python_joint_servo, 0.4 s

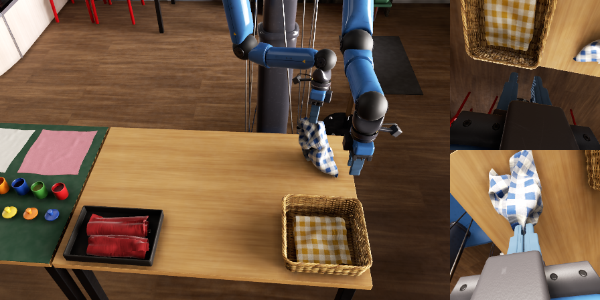R joints -55 5 100 -16 -101 -17, 358 76 189, 25 -10 -96, 89 -36 27, 5. L joints -9 47 53 0 -98 -88, 688 120 290, 3 0 -100, -99 13 -3, 25. Torso joints 832. Base. Camera 1439 -252 1156, -70 0 -72, 3 100 -3
right.servo_j([-0.957, 0.088, 1.743, -0.273, -1.760, -0.295])
right.gripper.move(0.005)
left.servo_j([-0.157, 0.815, 0.930, -0.002, -1.715, -1.543])
left.gripper.move(0.025)
torso.move(0.832)
base.move(0.000, 0.000, 0.000)

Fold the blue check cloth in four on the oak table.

right.servo_j([-0.958, 0.076, 1.768, -0.294, -1.752, -0.307])
right.gripper.move(0.004)
left.servo_j([-0.157, 0.815, 0.934, -0.002, -1.718, -1.542])
